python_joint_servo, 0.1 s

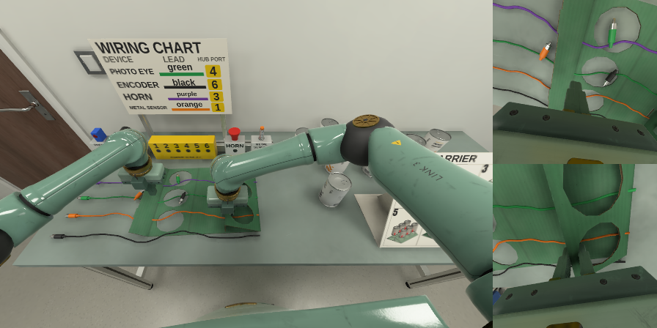R joints 84 7 -111 89 101 -74 -72, 396 27 907, 0 8 -100, -2 -100 -8, 16. L joints 54 41 -58 92 96 -119 -100, 481 273 938, 1 10 -99, -3 -99 -10, 0. Torso joints 414. Base. Camera 120 -8 1449, 66 -6 -75, -10 -100 0
right.servo_j([1.460, 0.118, -1.940, 1.554, 1.757, -1.300, -1.252])
right.gripper.move(0.016)
left.servo_j([0.936, 0.712, -1.020, 1.607, 1.683, -2.079, -1.740])
left.gripper.move(0.000)
torso.move(0.414)
base.move(0.000, 0.000, 0.000)

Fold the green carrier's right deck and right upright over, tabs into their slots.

right.servo_j([1.471, 0.072, -1.963, 1.516, 1.794, -1.351, -1.228])
right.gripper.move(0.007)
left.servo_j([0.937, 0.711, -1.020, 1.606, 1.683, -2.079, -1.741])
